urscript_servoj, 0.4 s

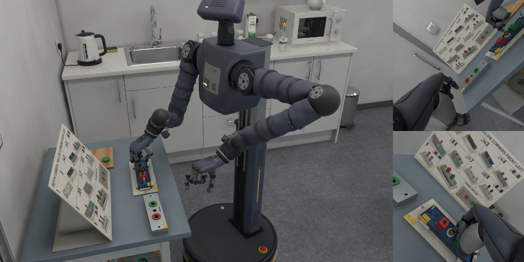R joints 20 3 -47 109 -12 -97 49, 468 5 62, 0 0 -100, 100 -7 0, 0, tips 24 47 83, 17 52 126, 6 44 80, -10 40 71, -23 38 65. L joints 13 100 -58 141 -15 -36 86, 379 329 122, 31 10 -94, -90 36 -26, 43, tips 15 -7 124, 15 -86 125, 6 -43 75, -10 -40 66, -21 -39 60. Torso joints 744. Base. Camera 873 1213 897, -43 -77 -48, -87 50 -2
servoj([0.3488, 0.0481, -0.8223, 1.9054, -0.2167, -1.6948, 0.8468]) # right
rq_move(255) # right
set_thumb([0.024, 0.047, 0.083]) # right
set_index([0.017, 0.052, 0.126]) # right
set_middle([0.006, 0.044, 0.080]) # right
set_ring([-0.010, 0.040, 0.071]) # right
set_little([-0.023, 0.038, 0.065]) # right
servoj([0.2244, 1.7504, -1.0094, 2.4589, -0.2638, -0.6327, 1.5051]) # left
rq_move(142) # left
set_thumb([0.015, -0.007, 0.124]) # left
set_index([0.015, -0.086, 0.125]) # left
set_middle([0.006, -0.043, 0.075]) # left
set_ring([-0.010, -0.040, 0.066]) # left
set_little([-0.021, -0.039, 0.060]) # left
set_torso([0.744])
set_base([0.000, 0.000, 0.0000])

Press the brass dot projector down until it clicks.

servoj([0.2954, 0.0973, -0.8678, 1.9555, -0.3124, -1.5909, 0.9079]) # right
set_thumb([0.021, 0.044, 0.081]) # right
set_index([0.018, 0.047, 0.124]) # right
set_middle([0.006, 0.043, 0.075]) # right
set_ring([-0.010, 0.039, 0.067]) # right
set_little([-0.022, 0.038, 0.060]) # right
servoj([0.2244, 1.7510, -1.0100, 2.4606, -0.2649, -0.6342, 1.5057]) # left
set_base([0.000, 0.000, -0.0005])
